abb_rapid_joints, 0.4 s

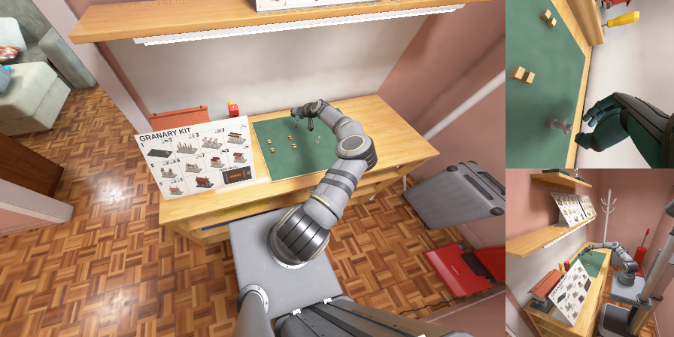R joints 62 72 56 64 -27 24 -88, 642 -283 93, 41 -42 -81, 72 70 0, 22, tips 13 22 105, 18 57 106, 3 56 105. Torso joints 579. Base. Head -15 58. Camera 7 140 717, 51 -14 -85, -26 -97 0
MoveAbsJ [61.5,72.3,56.2,63.8,-27.4,24.1,-88.1], vmax, fine, tool0;
g_MoveTo 21.8;
Set_thumb [12.9,22.1,104.5];
Set_index [17.6,56.6,105.6];
Set_middle [3.3,56.4,105.3];
Set_torso [578.6];
Set_base [0.0,0.0,0.0];
Set_head [-15.0,57.9];

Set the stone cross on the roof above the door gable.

MoveAbsJ [61.4,73.1,56.0,63.5,-27.6,23.6,-88.5], vmax, fine, tool0;
g_MoveTo 21.7;
Set_thumb [13.1,22.1,105.0];
Set_index [17.6,56.7,106.0];
Set_middle [3.1,56.0,104.7];
Set_base [0.0,-0.1,0.0];
